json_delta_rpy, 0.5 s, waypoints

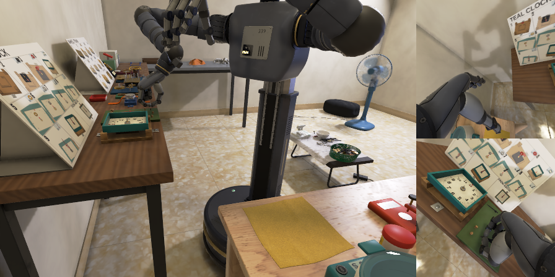R 450 -226 901, 0 0 -100, 93 -37 0, 0, tips 18 36 107, 20 52 108, 7 44 64, -10 41 58, -22 41 53. L 591 156 1153, 0 0 -100, -100 0 0, 96, tips 15 12 123, 21 -106 124, 4 -106 125, -13 -107 122, -28 -104 102. Base. Camera 947 544 1166, -67 -63 -40, -69 72 2

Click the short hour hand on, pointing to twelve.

{"right": {"position": {"x": 14.7, "y": -7.2, "z": -0.2}, "rotation": {"roll": 0.1, "pitch": 0.0, "yaw": -13.3}, "thumb": {"thumb_x": 0.6, "thumb_y": 4.8, "thumb_z": -2.4}, "index": {"index_x": 0.5, "index_y": -3.4, "index_z": -1.8}, "middle": {"middle_x": 0.0, "middle_y": 0.7, "middle_z": -0.4}, "ring": {"ring_x": -0.3, "ring_y": 0.0, "ring_z": 0.2}, "little": {"little_x": 0.5, "little_y": -0.2, "little_z": 0.0}}, "left": {"position": {"x": -0.1, "y": 0.0, "z": 0.2}}}
